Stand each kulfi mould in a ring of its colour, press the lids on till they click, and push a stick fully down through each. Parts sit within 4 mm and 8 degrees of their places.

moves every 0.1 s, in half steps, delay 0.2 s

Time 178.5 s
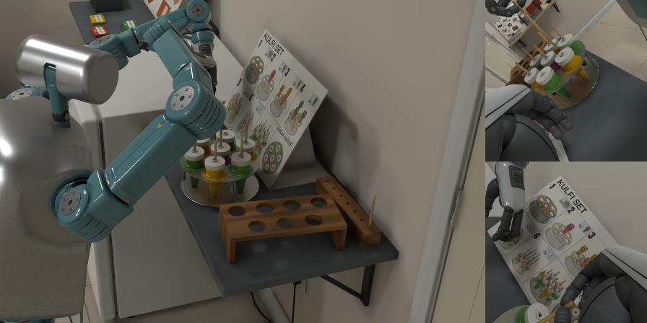C532 R478701650506600505576492565000t518536606i519553608m506544569e480665563 L476728709500600500468500595055t515488624i522419625m504419625e410703711

hold
R500502500499500498500
R500506500501500496500
R498510501
R500514500
R500516500
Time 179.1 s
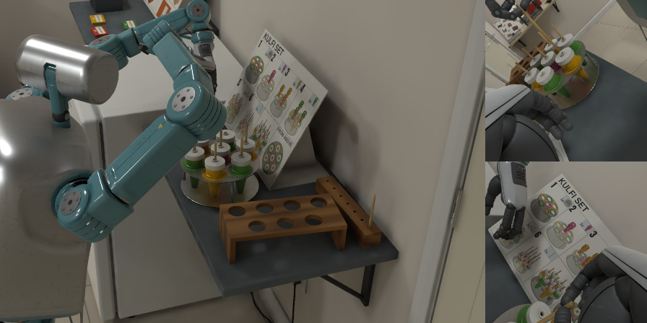C532 R478702650507600506576491565000t518536606i519553608m506544569e481665563 L476728709500600500468500595055t515488624i522419625m504419625e410703711

R500518500
R500534500
R500552500
R500566500
R500568500e514518504
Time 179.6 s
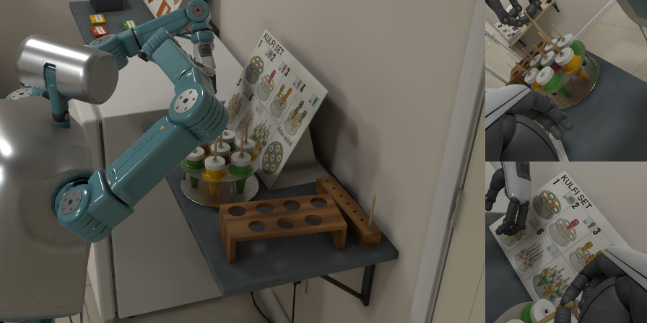C532 R478707650508600506576490565000t518536606i519553608m506544569e482667563 L476728709500600500468500595055t515488624i522419625m504419625e410703711

R500560500e509514504
R500546500
R500528500t500501500i500499500
R500510500t500499500i500501500
Rt500498500i500502500
